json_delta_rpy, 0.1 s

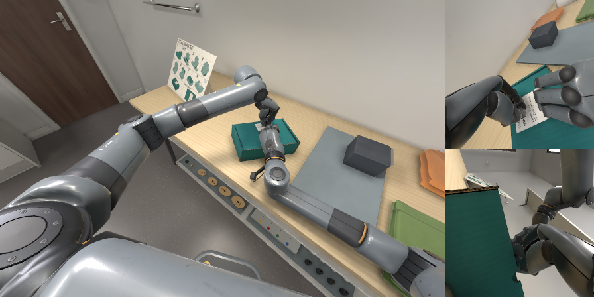R 599 -68 894, 86 -25 -44, 51 51 69, 0, tips 17 42 122, 24 57 124, 6 53 125, -13 51 121. L 652 -39 906, 0 0 -100, -56 83 0, 0, tips 17 -41 123, 24 -52 125, 6 -50 124, -13 -52 121. Base. Camera 126 18 1317, 63 16 -76, 24 -97 0

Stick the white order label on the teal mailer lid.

{"left": {"position": {"x": -1.4, "y": -2.1, "z": -6.6}, "rotation": {"roll": 0.1, "pitch": 0.0, "yaw": 0.0}}}
